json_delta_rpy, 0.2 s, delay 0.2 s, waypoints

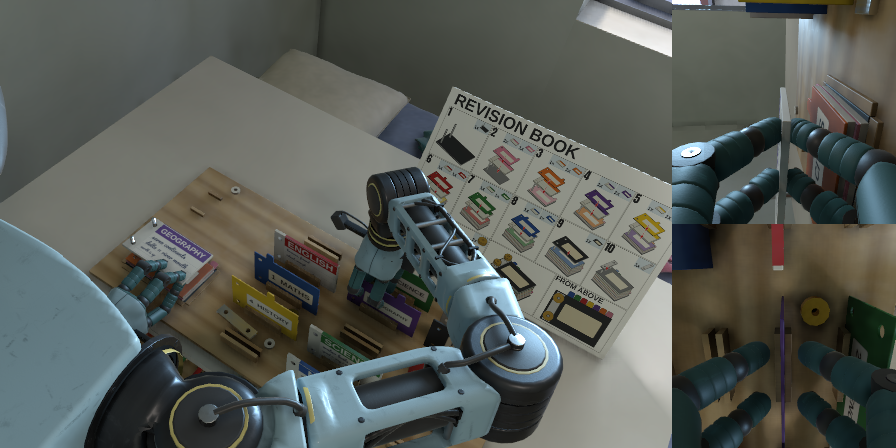R 488 -234 78, 0 0 -100, 100 -8 0, 16, tips 19 -16 131, 19 16 131, -19 17 131, -19 -17 131. L 350 63 59, 99 -5 -10, -10 1 -100, 0, tips 18 8 130, 19 -6 130, -19 -8 130, -19 6 131. Base. Camera -67 -373 897, 60 24 -77, 47 -88 9

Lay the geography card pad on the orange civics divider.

{"right": {"position": {"x": -0.2, "y": 0.0, "z": 0.6}, "rotation": {"roll": 0.0, "pitch": 0.2, "yaw": 0.0}, "grip": 0.07, "thumb": {"thumb_x": 0.0, "thumb_y": 4.0, "thumb_z": 0.0}, "index": {"index_x": 0.0, "index_y": -4.0, "index_z": 0.0}, "middle": {"middle_x": 0.0, "middle_y": -5.0, "middle_z": 0.0}, "ring": {"ring_x": 0.0, "ring_y": 4.0, "ring_z": 0.0}}, "left": {"position": {"x": -0.6, "y": -1.0, "z": 4.4}, "rotation": {"roll": -0.1, "pitch": 0.0, "yaw": 0.0}, "thumb": {"thumb_x": 0.0, "thumb_y": 1.0, "thumb_z": 0.0}, "index": {"index_x": 0.0, "index_y": 1.0, "index_z": 0.0}, "middle": {"middle_x": 0.0, "middle_y": 1.0, "middle_z": 0.0}, "ring": {"ring_x": 0.0, "ring_y": 1.0, "ring_z": 0.0}}, "base": {"forward": 0.2, "left": -0.1, "turn_left": 0.0}}
